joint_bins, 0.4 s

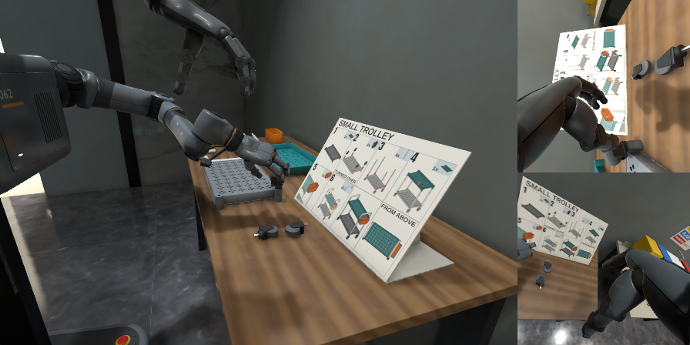R joints 89 76 -49 110 -101 100 -114, 501 -151 382, -1 0 -100, 97 -26 -1, 96, tips 17 -13 122, 29 106 123, 6 107 125, -18 107 121. L joints 58 50 -73 108 13 -67 38, 649 89 124, 46 43 -78, -78 62 -12, 60, tips 17 -8 123, 27 -85 124, 6 -85 124, -13 -40 66. Torso joints 541. Base. Camera 502 -655 413, 14 93 -35, 99 -15 0

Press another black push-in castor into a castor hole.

128 128 128 128 128 128 128 255 128 128 128 128 128 128 128 128 128 128 128 128 137 127 139 118 201 160 92 159 128 128 128 128 128 128 128 128 128 128 128 128 128 128 128 128
